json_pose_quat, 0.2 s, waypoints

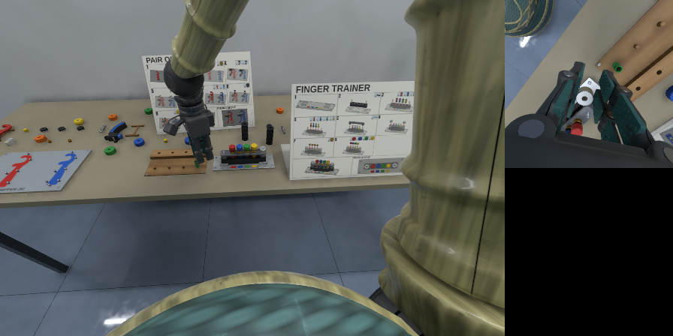R 613 -12 103, 0 0 -100, 98 22 0, 24. Base. Head -17 46. Camera 127 -24 513, 67 -20 -72, -29 -96 0
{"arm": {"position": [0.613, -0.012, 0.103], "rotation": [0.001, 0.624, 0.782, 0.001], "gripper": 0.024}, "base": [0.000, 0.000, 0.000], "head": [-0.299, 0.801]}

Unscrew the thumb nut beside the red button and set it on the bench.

{"arm": {"position": [0.601, 0.015, 0.099], "rotation": [0.000, 0.714, 0.700, 0.005], "gripper": 0.021}}
